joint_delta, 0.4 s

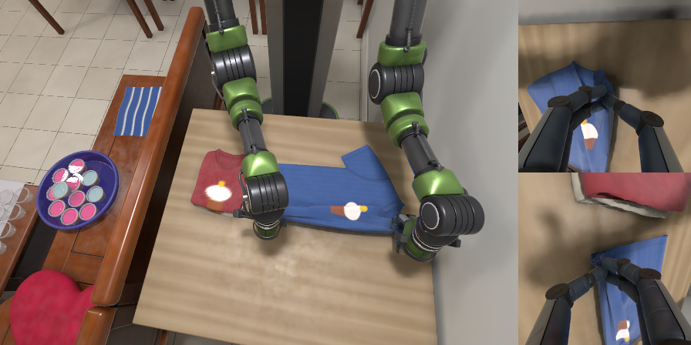R joints -25 31 68 -7 -80 -158, 587 16 811, -35 -3 -94, -93 -5 35, 0, tips 0 -5 141, 12 6 144, -12 6 144. L joints 15 22 82 5 -85 167, 569 351 812, -36 -2 -93, 93 2 -36, 0, tips 0 5 141, 12 -6 144, -12 -6 144. Torso joints 595. Camera 754 80 1559, -35 -15 -92, -20 98 -9

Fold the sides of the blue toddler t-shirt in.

R508536422501543497500t500518490i500485493m500484492 L495531434499536502500t500483490i500516492m500515493
